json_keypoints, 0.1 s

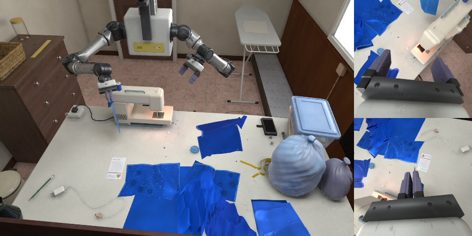R 636 -125 364, 67 32 -67, 43 -90 0, 5. L 423 271 391, 43 -59 -68, -81 -59 0, 94. Base. Camera 1614 305 1186, -72 -5 -69, -7 100 -1
{"right": {"points": [555.7, -163.2, 444.3, 631.1, -113.9, 363.9, 641.8, -136.6, 364.0]}, "left": {"points": [370.9, 341.8, 472.7, 376.9, 237.3, 390.9, 469.1, 304.4, 391.5]}, "base": [0.0, 0.0, 0.000]}

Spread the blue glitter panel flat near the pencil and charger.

{"right": {"points": [555.6, -161.9, 444.0, 631.9, -114.6, 363.7, 640.7, -133.0, 363.8]}, "left": {"points": [370.8, 343.1, 473.1, 376.8, 238.7, 391.1, 469.0, 305.7, 391.8]}, "base": [-0.9, -33.0, 0.004]}
